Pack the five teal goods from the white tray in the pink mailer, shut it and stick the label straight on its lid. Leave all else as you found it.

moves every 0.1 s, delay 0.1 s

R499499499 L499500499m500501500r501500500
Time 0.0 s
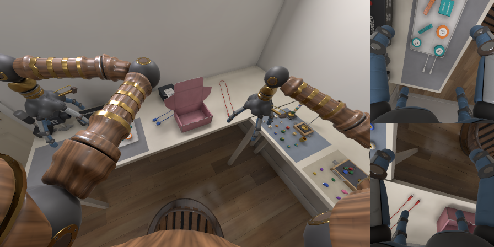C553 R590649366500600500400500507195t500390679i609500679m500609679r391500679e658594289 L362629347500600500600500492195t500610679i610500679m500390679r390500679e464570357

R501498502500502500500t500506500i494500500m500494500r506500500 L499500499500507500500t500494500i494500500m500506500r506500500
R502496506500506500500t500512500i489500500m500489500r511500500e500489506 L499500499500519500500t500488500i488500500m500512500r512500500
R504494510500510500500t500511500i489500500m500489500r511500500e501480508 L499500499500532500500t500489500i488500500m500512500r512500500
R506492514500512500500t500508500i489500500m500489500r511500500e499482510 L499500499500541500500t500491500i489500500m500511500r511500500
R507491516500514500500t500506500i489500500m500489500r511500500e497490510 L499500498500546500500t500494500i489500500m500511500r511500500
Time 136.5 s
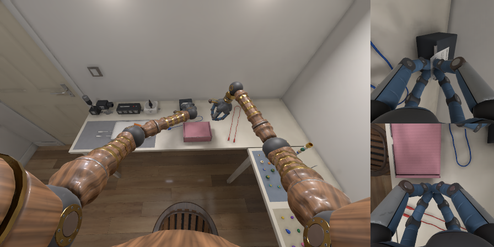C553 R557700415470595495564524573009t500486678i510499678m500514677r490499678e601637316 L504717454490564576425445536007t500515679i512500677m500489677r484502677e438638333

hold
hold
hold
hold
hold
L500495494
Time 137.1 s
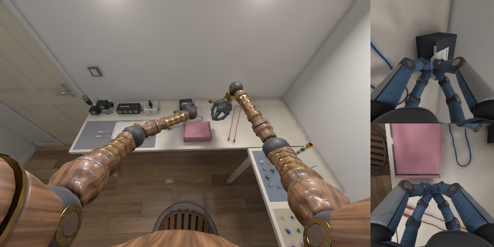C553 R557700415470595495564524573009t500486678i510499678m500514677r490499678e601637316 L504717455491564576425445536006t500515679i511500676m500489677r485502677e438638333

L501488490
L502480486m503508495r505497497
L500474486t500495497r504498498
L500468484
L502465481e486496502
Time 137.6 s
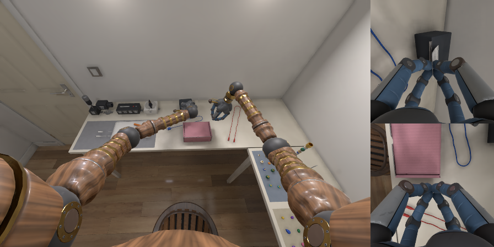C553 R557700415470595495564524573009t500486678i510499678m500514677r490499678e601637315 L505708449491564576425446537003t500512677i511500676m499489676r487501675e432639332

L505467474e487498500
L509473467501501500500e490503495
L514485458502501500500e494509490
L517495452502502500500m504508495r503498498
L518499451502502500500
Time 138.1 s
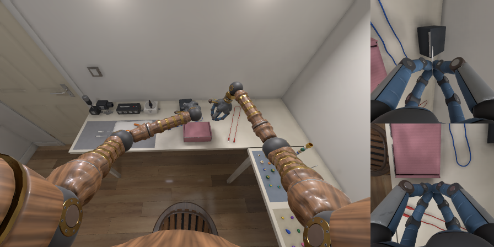C553 R557700415470595495564524573009t500486678i510499678m500514677r490499678e601637315 L510695431493563577425446537003t500512677i511500676m499489676r487501675e424641328

R497499499 L518500451502502501500
R488496498500500497500 L518501451502502501500m500507496
R478493498499500494500 L518502451502502500500
R469490497499499492500 L517506454502502500500
R463488496499499490500e481488518 L514511460502501500500r504499498e507511489
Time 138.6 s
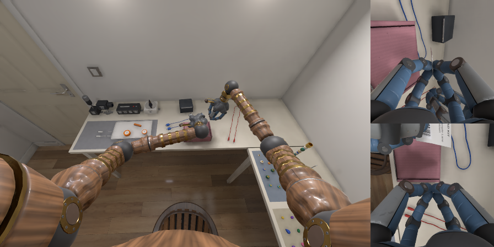C553 R549698415476597494566520573009t500486678i510499678m500514677r490499678e597636319 L521696403496560580427444539003t500512677i511500676m499489676r487501675e423652318

R460488496499499489500e478486521 L508516475
R461487497499499490500e474485521 L503517490501500501500t500497499i497500499m501504498r500499500
R461488497499500491500e471485521 L501511497
R463488497499500491500e471483521
R470491497499499492500e473486517 Lr501499500
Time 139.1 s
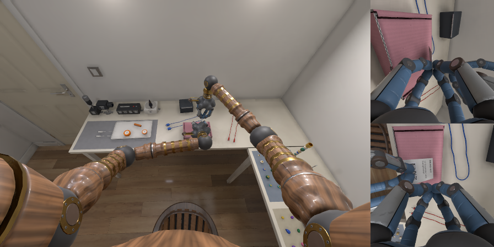C553 R530693413494599492568510573009t500486678i510499678m500514677r490499678e587630326 L524702396496559581428442538003t500512678i511500676m499489677r486501676e426654315

R479492497499499494500e478489512 L499499499
R489495497
hold
hold
R501500499
